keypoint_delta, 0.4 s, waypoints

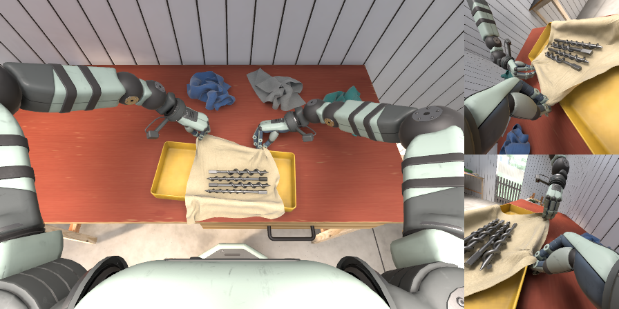R 88 632 361, -37 82 -44, -91 -23 34, 0, tips 11 29 106, 19 39 104, 3 42 106, -11 39 102. L -101 592 377, 1 100 8, -100 0 8, 0, tips 11 -34 104, 19 -40 105, 3 -42 106, -11 -38 102. Base. Head 0 62. Camera 1516, 0 88 47, 100 0 0

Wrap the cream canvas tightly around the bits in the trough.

R500497499505503502496501504t508549471i495477486m502488493r500500500 L500500500495500500504500500t508461474i495525485m502514491r500500500 B500500500 E501499
